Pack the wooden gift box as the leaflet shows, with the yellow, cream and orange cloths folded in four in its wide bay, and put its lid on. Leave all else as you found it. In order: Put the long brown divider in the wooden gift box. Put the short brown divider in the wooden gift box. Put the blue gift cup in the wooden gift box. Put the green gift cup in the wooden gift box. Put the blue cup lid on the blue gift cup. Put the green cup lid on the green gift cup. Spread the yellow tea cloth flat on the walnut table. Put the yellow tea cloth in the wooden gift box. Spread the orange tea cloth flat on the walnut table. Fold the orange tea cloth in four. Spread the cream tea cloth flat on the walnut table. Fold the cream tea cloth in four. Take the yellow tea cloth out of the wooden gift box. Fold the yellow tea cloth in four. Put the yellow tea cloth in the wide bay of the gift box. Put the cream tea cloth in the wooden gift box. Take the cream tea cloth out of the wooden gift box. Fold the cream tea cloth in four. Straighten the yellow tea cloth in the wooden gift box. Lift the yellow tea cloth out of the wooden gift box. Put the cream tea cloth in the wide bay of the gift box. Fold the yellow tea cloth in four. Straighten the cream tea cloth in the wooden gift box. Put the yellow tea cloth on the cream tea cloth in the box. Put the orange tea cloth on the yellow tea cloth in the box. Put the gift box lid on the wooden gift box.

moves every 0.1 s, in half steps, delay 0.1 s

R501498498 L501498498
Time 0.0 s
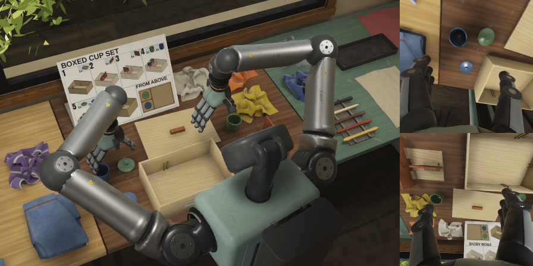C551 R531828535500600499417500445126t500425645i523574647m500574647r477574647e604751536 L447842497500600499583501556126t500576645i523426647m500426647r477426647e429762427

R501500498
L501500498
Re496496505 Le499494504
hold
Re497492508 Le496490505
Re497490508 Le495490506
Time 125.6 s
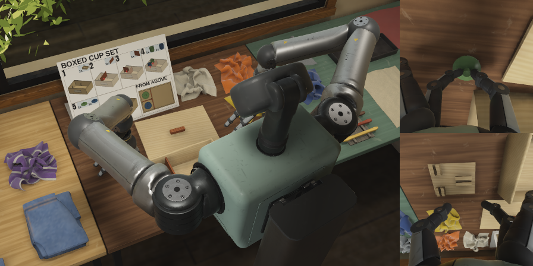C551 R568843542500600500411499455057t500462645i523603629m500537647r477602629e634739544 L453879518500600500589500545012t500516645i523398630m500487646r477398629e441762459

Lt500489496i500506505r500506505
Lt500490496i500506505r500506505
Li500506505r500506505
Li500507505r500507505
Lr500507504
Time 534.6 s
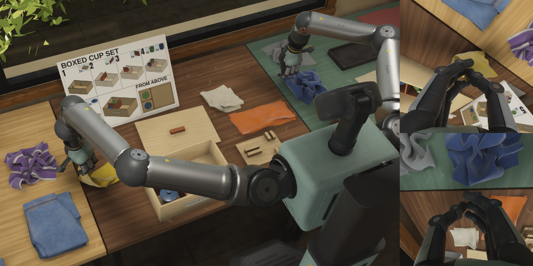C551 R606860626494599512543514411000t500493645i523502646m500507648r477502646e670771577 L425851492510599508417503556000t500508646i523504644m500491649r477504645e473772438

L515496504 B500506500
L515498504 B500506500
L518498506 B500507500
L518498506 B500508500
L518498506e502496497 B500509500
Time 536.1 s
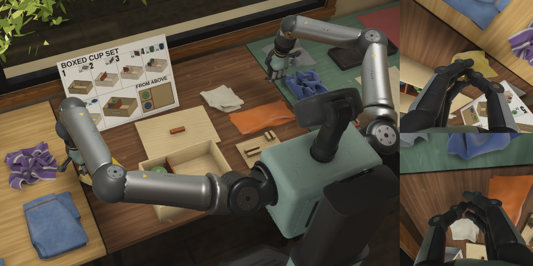C551 R592860619494599512543514411000t500493645i523502646m500507648r477502646e655771570 L425851492509599508417503556000t500508646i523504644m500491649r477504645e459773425

L530496511 B500514500
L530498511 B500515500
L529498512 B500515500
L529498512 B500515500
L531496512 B500515500
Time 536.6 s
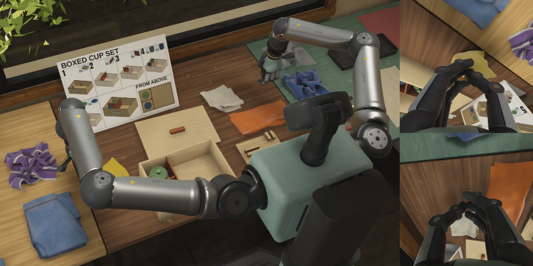C551 R584860615494599512543514411000t500493645i523502646m500507648r477502646e648771566 L425851492509599508417503556000t500508646i523504644m500491649r477504645e452773421

L533498513 B500516500
L533498513e502492504 B500516500
L531498512e502490507 B500516500
L533496513 B500517500
L533498513 B500517500
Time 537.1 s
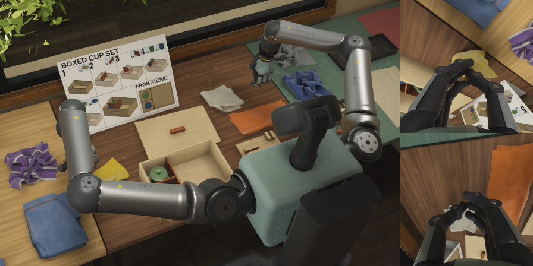C551 R576860611494599512543514411000t500493645i523502646m500507648r477502646e640771562 L425851492509599508417503556000t500508646i523504644m500491649r477504645e444772418

L533498513 B500517500
L534496514501500498500 B500517500
L534496514 B500517500
L533498513 B500517500
L534498514 B500517500
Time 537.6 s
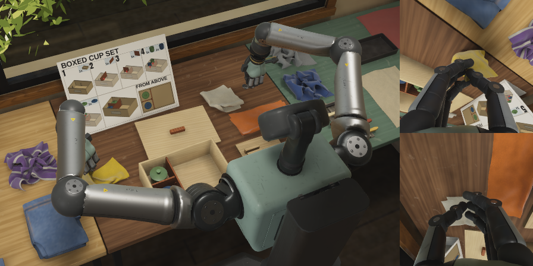C551 R568860607494599512543514411000t500493645i523502646m500507648r477502646e631771558 L426851492510599509417503556000t500508646i523504644m500491649r477504645e435772415

L534498514 B500517500
L534498514 B500518500
L534496514 B500518500
L534496512e503484515 B500518500
L534498512 B500517501
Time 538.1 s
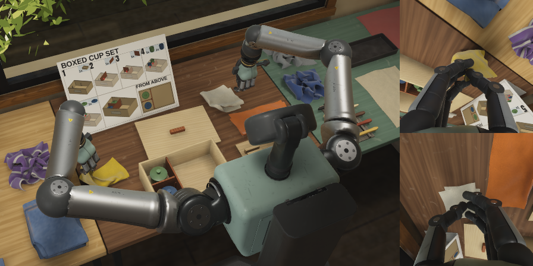C551 R559860603494599512543514411000t500493645i523502646m500507648r477502646e622771554 L426851492510599508417503556000t500508646i523504644m500491649r477504645e427770413

L534496514 B500517500
L534498514 B500517500
L532498515 B500517500
L533498513 B500517500
L531498512 B500516500
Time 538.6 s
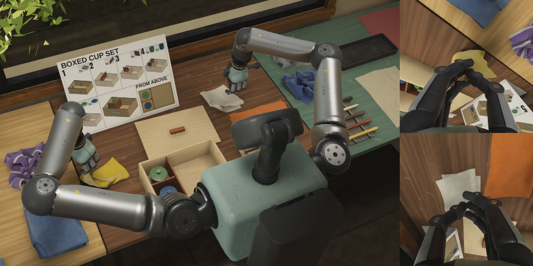C551 R550861599494599512543514411000t500493645i523502646m500507648r477502646e614771550 L426851493509599509417503556000t500508646i523504644m500491649r477504645e419768413

L531498512 B500516500
L533498513 B500516500
L530498514 B500516500
L531498512 B500515500
L530498511 B500515500
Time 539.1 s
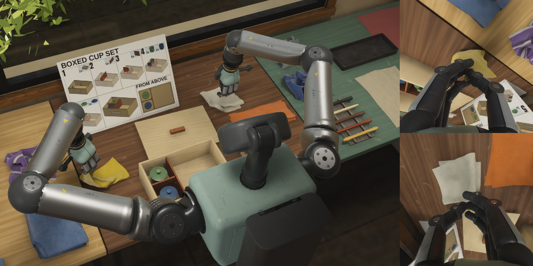C551 R542860595494599512543514411000t500493645i523502646m500507648r477502646e606771546 L426851493509599509417503556000t500508646i523504644m500491649r477504645e411766414

L530496511 B500515500
L529498512e505486522 B500514500
L527498511 B500514500
L527498511 B500514500
L527498511 B500514500
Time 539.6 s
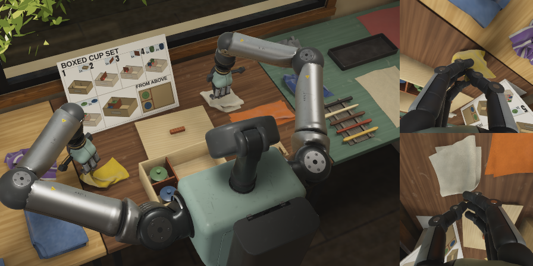C551 R536861592494599512543514411000t500493645i523502646m500507648r477502646e600770544 L426850493509599509417503556000t500508646i523504644m500491649r477504645e406764415

L524498509 B500513500
L524498509 B500512500
L524498509 B500512500
L524498509 B500511500
L522498507 B500511500
